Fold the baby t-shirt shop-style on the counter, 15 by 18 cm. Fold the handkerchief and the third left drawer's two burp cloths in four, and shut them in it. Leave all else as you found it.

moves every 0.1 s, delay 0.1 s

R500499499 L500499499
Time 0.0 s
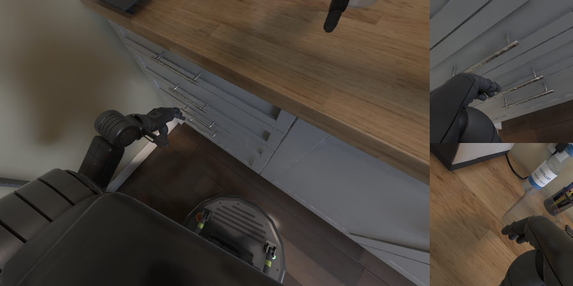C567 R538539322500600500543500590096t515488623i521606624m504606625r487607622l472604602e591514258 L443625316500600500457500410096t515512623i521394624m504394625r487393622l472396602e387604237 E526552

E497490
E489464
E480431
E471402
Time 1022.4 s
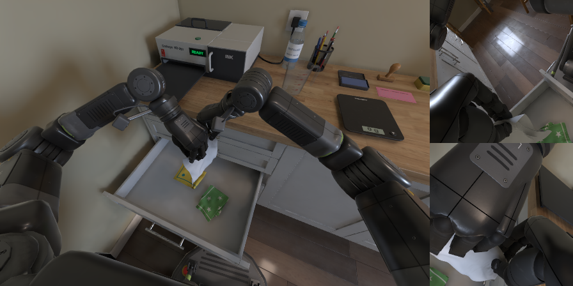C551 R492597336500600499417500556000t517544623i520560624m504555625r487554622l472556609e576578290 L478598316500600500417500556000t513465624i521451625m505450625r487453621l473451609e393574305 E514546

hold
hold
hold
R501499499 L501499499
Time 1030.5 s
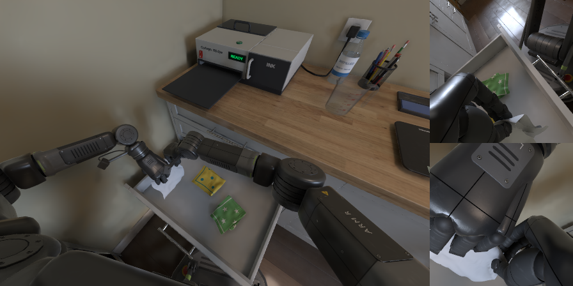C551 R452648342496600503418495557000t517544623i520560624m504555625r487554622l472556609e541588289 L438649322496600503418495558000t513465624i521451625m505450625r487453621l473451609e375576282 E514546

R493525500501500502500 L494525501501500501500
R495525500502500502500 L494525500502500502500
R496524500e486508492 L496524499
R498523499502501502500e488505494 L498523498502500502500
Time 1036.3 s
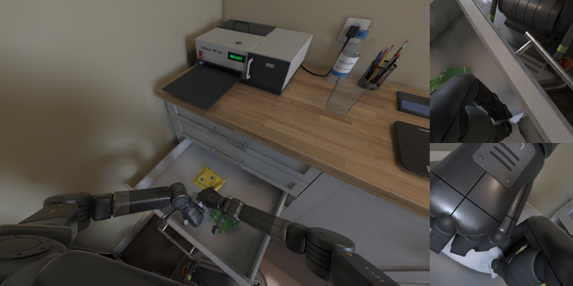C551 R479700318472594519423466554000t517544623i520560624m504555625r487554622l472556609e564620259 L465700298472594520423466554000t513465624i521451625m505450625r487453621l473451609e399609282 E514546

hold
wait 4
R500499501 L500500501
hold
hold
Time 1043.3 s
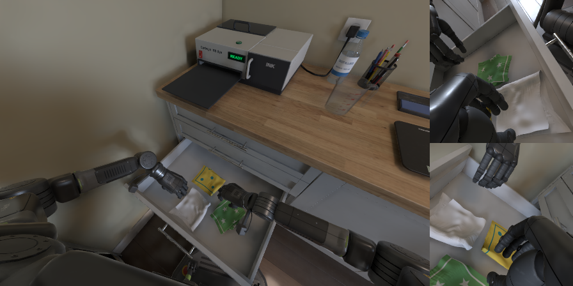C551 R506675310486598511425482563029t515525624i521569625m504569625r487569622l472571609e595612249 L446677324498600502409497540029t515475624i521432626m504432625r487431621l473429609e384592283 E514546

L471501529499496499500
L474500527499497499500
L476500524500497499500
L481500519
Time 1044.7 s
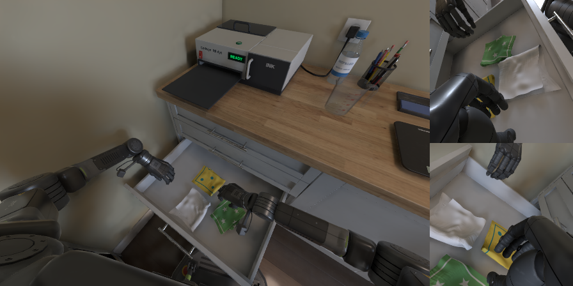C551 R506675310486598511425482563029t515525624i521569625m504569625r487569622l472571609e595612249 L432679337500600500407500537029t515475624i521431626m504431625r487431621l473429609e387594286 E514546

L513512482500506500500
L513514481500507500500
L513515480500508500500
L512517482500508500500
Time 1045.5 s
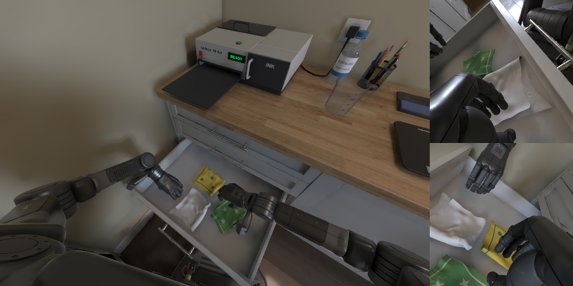C551 R506675310486598511425482563029t515525624i521569625m504569625r487569622l472571609e595612249 L441692323500600500416500554029t515475624i521431626m504431625r487431621l473429609e392601285 E514546

L508521486
L507523487
L505522490
L504521494
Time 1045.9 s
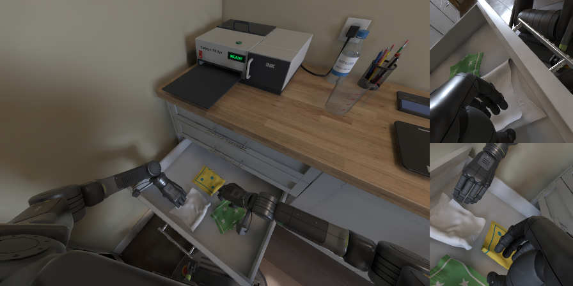C551 R506675310486598511425482563029t515525624i521569625m504569625r487569622l472571609e595612249 L444701318500600500418500557029t515475624i521431626m504431625r487431621l473429609e396606283 E514546

L502517498
L501512499
hold
L500501500
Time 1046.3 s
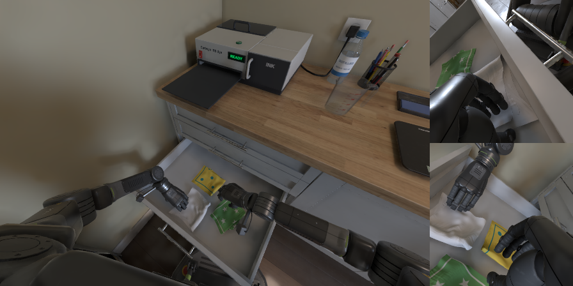C551 R506675310486598511425482563029t515525624i521569625m504569625r487569622l472571609e595612249 L445708316500600500418500557030t515475624i521431626m504431625r487431621l473428609e400609283 E514546

hold
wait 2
L501499499t500495500i500507499m500505500r500505500l500505500
L502498499
L502498498t500495500i500506500m500505500r500505500l500505500
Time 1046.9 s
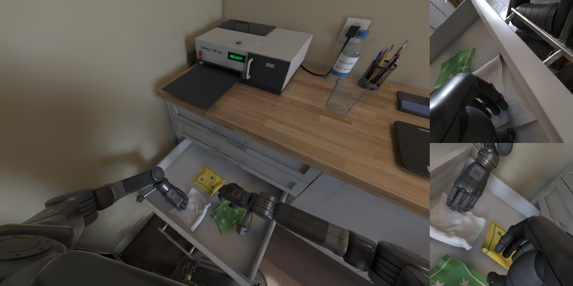C551 R506675310486598511425482563029t515525624i521569625m504569625r487569622l472571609e595612249 L445708316500600500418500557022t515472624i521436625m504434625r487435621l473432609e400609283 E514546

Lt500496500i500504500m500505500r500505500l500505500
L502499498t500496500i500504500m500505500r500505500l500505500
Lt500496500i500505500m500505500r500505500l500505500
L502500499t500496500i500505500m500505500r500505500l500505500
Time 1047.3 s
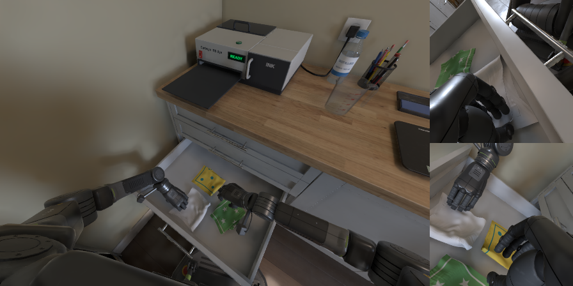C551 R506675310486598511425482563029t515525624i521569625m504569625r487569622l472571609e595612249 L446707316500600500418500557012t515467624i521441625m504440625r487441621l473438609e400609283 E514546

Lt500496500i500505500m500505500r500505500l500505500
Lt500495500i500505500m500505500r500505500l500505500
Lt500495500i500505500m500505500r500505500l500505500
Lt500495500i500506500m500505500r500505500l500505500
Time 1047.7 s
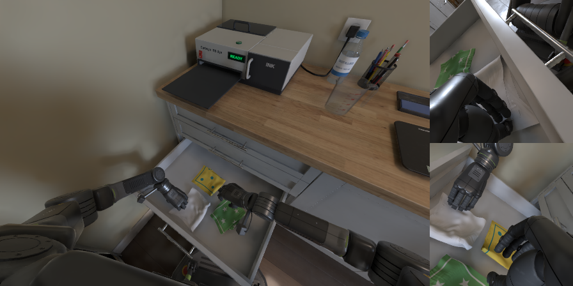C551 R506675310486598511425482563029t515525624i521569625m504569625r487569622l472571609e595612249 L446708316500600500418500557000t515462625i521447626m504446626r487447622l473444609e400609283 E514546

Lt500495500i500506499m500506500r500505500l500505500
Lt500493499i500506498m500506499r500505500l500505500
Lt500493499i500504499m500502499
Lt500489497i500507498m500502498
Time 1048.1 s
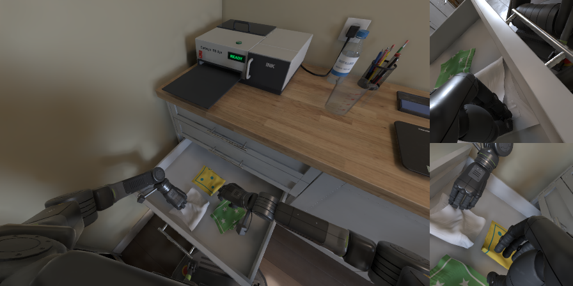C551 R506675310486598511425482563029t515525624i521569625m504569625r487569622l472571609e595612249 L446708316500600500418500557000t515462626i521448626m504450626r487453622l472450609e400609283 E514546

Lt501484494i499510496m500504497
Lt501481493i499512495m501505497
hold
L501499499
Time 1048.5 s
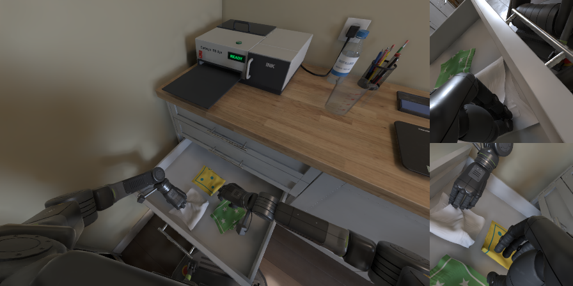C551 R506675310486598511425482563029t515525624i521569625m504569625r487569622l472571609e595612249 L446708316500600500418500557000t516462626i522450626m504452624r487453622l473451609e400609283 E514546

Lm500503499
hold
hold
Li498508497m500503499
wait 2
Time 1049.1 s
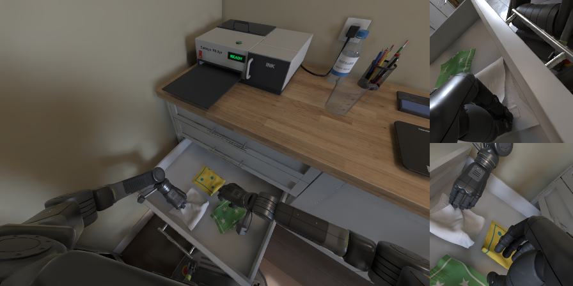C551 R506675310486598511425482563029t515525624i521569625m504569625r487569622l472571609e595612249 L446708316500600500418500557000t513461625i522453625m504452625r487453622l473451609e400609283 E514546

L499498500
L499496500
L498495499
L498494499
L497494499
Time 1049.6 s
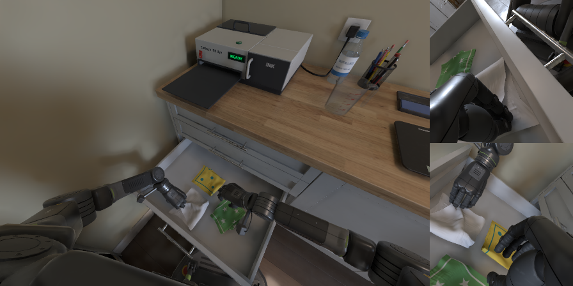C551 R506675310486598511425482563029t515525624i521569625m504569625r487569622l472571609e595612249 L446707316500600500418500557000t513461625i522452625m504451625r487453622l473451609e399609283 E514546

L498495499
hold
hold
L500499500
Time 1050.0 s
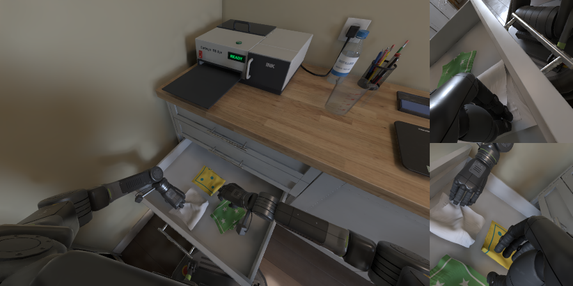C551 R506675310486598511425482563029t515525624i521569625m504569625r487569622l472571609e595612249 L445705316500600500418500557000t513461625i522452625m504451625r487453622l473451609e398608283 E514546

hold
hold
hold
hold
hold
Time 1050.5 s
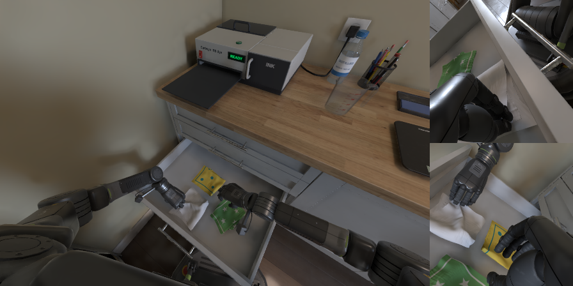C551 R506675310486598511425482563029t515525624i521569625m504569625r487569622l472571609e595612249 L445705316500600500418500557000t513461625i522452625m504451625r487453622l473451609e398608283 E514546

hold
hold
hold
hold
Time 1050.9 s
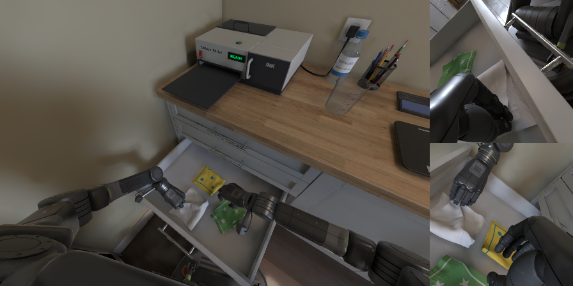C551 R506675310486598511425482563029t515525624i521569625m504569625r487569622l472571609e595612249 L445705316500600500418500557000t513461625i522452625m504451625r487453622l473451609e398608283 E514546

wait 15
L500499499
L499499498
L497499498
L496499498
L495499497
L494500496
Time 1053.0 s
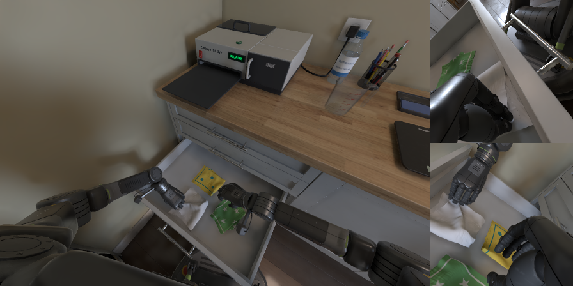C551 R506675310486598511425482563029t515525624i521569625m504569625r487569622l472571609e595612249 L443705315500600500418500557000t513461625i522452625m504451625r487453622l473451609e396607282 E514546

L494500497
L495501497
L496501497
L496501497
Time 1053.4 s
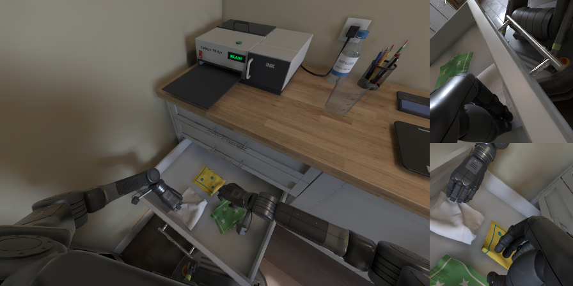C551 R506675310486598511425482563029t515525624i521569625m504569625r487569622l472571609e595612249 L441706314500600500418500557000t513461625i522452625m504451625r487453622l473451609e395607281 E514546

L497501498
L498501498
hold
hold
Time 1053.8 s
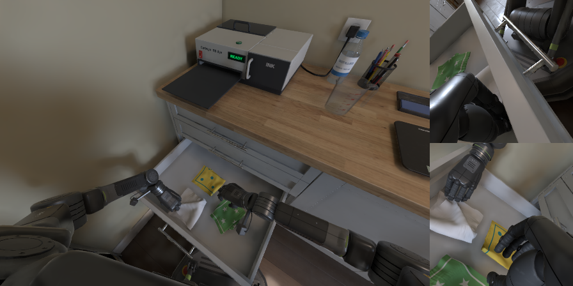C551 R506675310486598511425482563029t515525624i521569625m504569625r487569622l472571609e595612249 L440707313500600500418500557000t513461625i522452625m504451625r487453622l473451609e395607280 E514546

hold
L500499500
hold
L500499500500501500500t503484494i499506497m500502498r500498500l499498500
L499500501t502495497i499495500m500493500r500491501l497491501
L498500502t502509499i500484501m500485500r500484501l499484501
L497500502t502513499i500483501m500482500r500482500l500482500
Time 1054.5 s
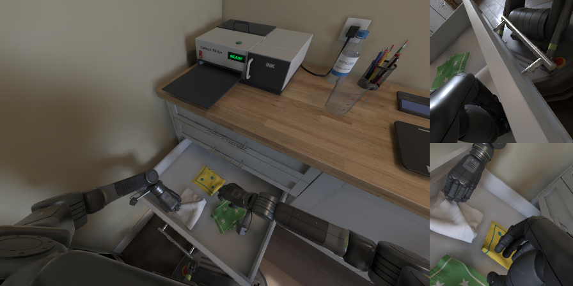C551 R506675310486598511425482563029t515525624i521569625m504569625r487569622l472571609e595612249 L439707313500600500419500558000t513462624i521448626m504445625r487445622l470442610e396607281 E514546

L496500502t502515500i499480500m500485500r501488499l501490499
L496500502t500508500i499490499m500493500r500492499l501493499
L497499503
L497498503m500501500r500498500
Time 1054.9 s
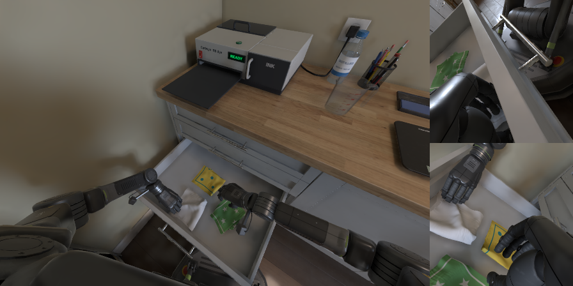C551 R506675310486598511425482563029t515525624i521569625m504569625r487569622l472571609e595612249 L438707314500600500419500558029t515475624i521431625m504431625r487431621l472430609e396607281 E514546

L496498503
L496498502t500499500
L496497503
L496495504
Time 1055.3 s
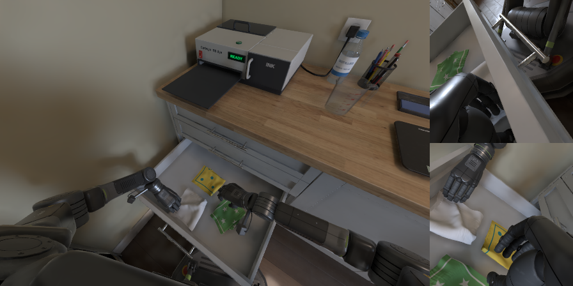C551 R506675310486598511425482563029t515525624i521569625m504569625r487569622l472571609e595612249 L436707316500600500419500558028t515475624i520431625m504432625r488431621l472429609e396607281 E514546

L496493504
L497490504
L497485505
L496480506e489487504
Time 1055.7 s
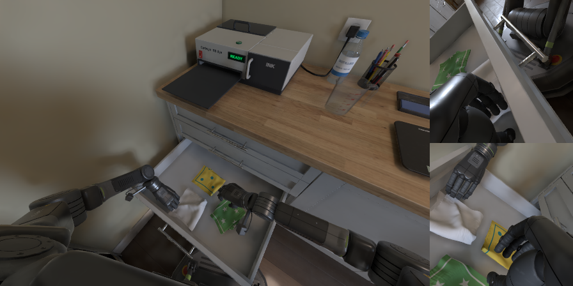C551 R506675310486598511425482563029t515525624i521569625m504569625r487569622l472571609e595612249 L434703317500600500419500558028t515474624i520431625m504432625r488431621l472429609e394605282 E514546

L497475505
L498471505
L499468505
L500466505
